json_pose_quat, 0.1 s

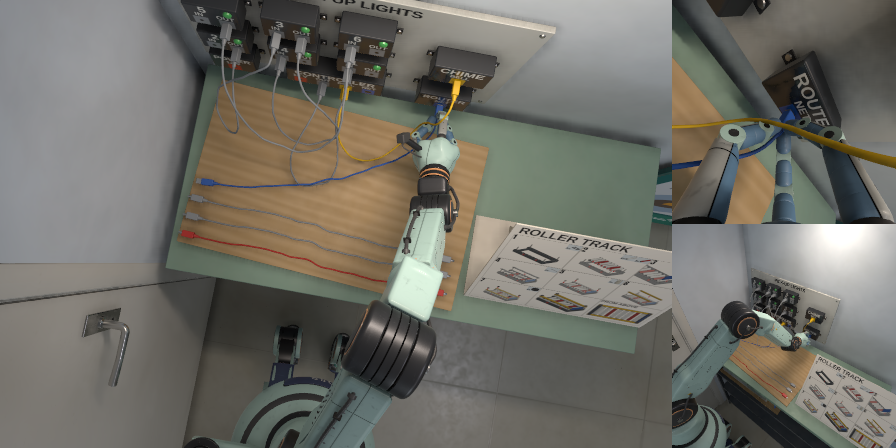R 692 -161 979, 88 -2 -48, 22 -87 45, 5, tips 0 -12 146, 7 4 145, -10 5 146. Base. Camera 347 27 2015, 8 -1 -100, 17 -98 2
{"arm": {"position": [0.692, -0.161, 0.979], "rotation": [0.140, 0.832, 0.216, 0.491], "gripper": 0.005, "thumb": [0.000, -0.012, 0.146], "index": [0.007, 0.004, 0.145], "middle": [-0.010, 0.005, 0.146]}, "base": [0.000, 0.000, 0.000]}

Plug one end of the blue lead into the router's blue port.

{"arm": {"position": [0.701, -0.161, 0.979], "rotation": [0.140, 0.831, 0.216, 0.492], "gripper": 0.000, "thumb": [0.000, 0.004, 0.138], "index": [-0.010, -0.006, 0.133], "middle": [0.008, -0.005, 0.134]}}
